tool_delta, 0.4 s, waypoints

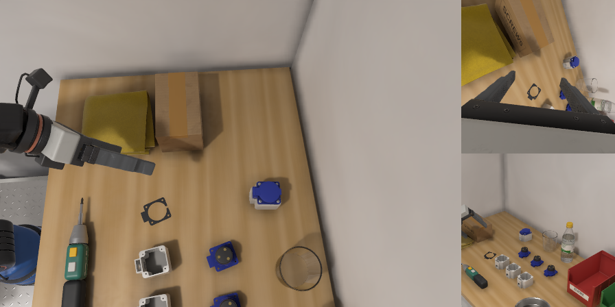R -180 599 230, 62 78 7, 71 -52 -48, 112. Camera 725, 3 93 38, 100 -3 0

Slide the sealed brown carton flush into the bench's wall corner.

R522488537532509541496
